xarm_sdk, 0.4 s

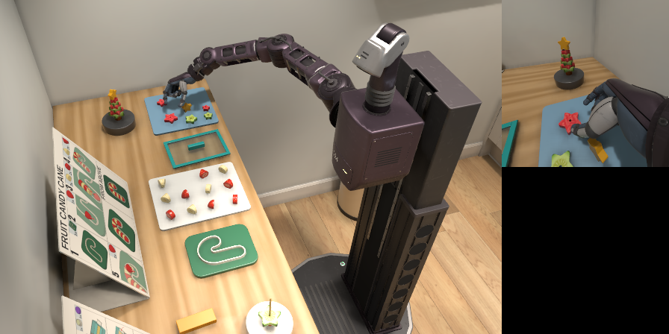R 488 -567 921, 39 53 -75, 80 -60 0, 26, tips 12 13 104, 13 66 105, 6 37 63, -8 34 55, -18 33 50. Base. Camera 619 842 1968, -20 -69 -70, -96 28 0
arm.set_servo_cartesian([487.6, -567.4, 921.0, 180.0, -41.2, 53.4])
arm.set_gripper_position(272)
arm.move_thumb(12.4, 12.8, 104.5)
arm.move_index(12.6, 65.8, 105.3)
arm.move_middle(5.5, 36.6, 62.8)
arm.move_ring(-8.3, 33.9, 55.1)
arm.move_little(-18.1, 32.6, 50.4)
base.move(0.0, 0.0, 0.0)

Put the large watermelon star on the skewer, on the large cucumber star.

arm.set_servo_cartesian([505.9, -543.0, 893.4, 180.0, -41.2, 53.4])
arm.set_gripper_position(270)
arm.move_thumb(12.5, 12.7, 104.5)
arm.move_index(12.7, 66.2, 105.3)
arm.move_middle(5.5, 36.7, 62.8)
arm.move_ring(-8.3, 33.9, 55.5)
arm.move_little(-18.0, 32.7, 50.6)
base.move(-0.1, -0.1, 0.0)
